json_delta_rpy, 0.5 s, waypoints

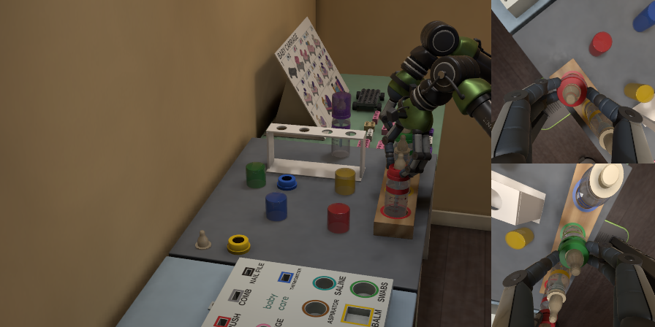R 388 -140 146, -1 -2 -100, -89 -45 1, 35, tips 0 -26 144, 12 26 147, -12 26 146. L 382 52 147, 19 26 -95, 75 -66 -3, 35, tips 0 26 145, 12 -25 146, -12 -27 145. Base. Camera 285 1401 831, 28 -85 -45, -96 -29 -5

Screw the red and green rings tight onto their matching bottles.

{"right": {"position": {"x": -0.1, "y": 0.2, "z": -3.9}, "rotation": {"roll": 0.4, "pitch": -0.4, "yaw": -0.4}, "grip": 0.16, "thumb": {"thumb_x": 0.0, "thumb_y": 30.0, "thumb_z": -13.0}, "index": {"index_x": 0.0, "index_y": -28.0, "index_z": -11.0}, "middle": {"middle_x": 0.0, "middle_y": -28.3, "middle_z": -11.2}}, "left": {"position": {"x": -2.4, "y": 1.9, "z": -15.0}, "rotation": {"roll": 0.1, "pitch": 0.3, "yaw": -36.1}, "grip": 0.16, "thumb": {"thumb_x": 0.0, "thumb_y": -33.7, "thumb_z": -16.1}, "index": {"index_x": 0.0, "index_y": 25.9, "index_z": -9.3}, "middle": {"middle_x": 0.0, "middle_y": 27.1, "middle_z": -7.7}}, "base": {"forward": 0.0, "left": 0.1, "turn_left": 0.0}}
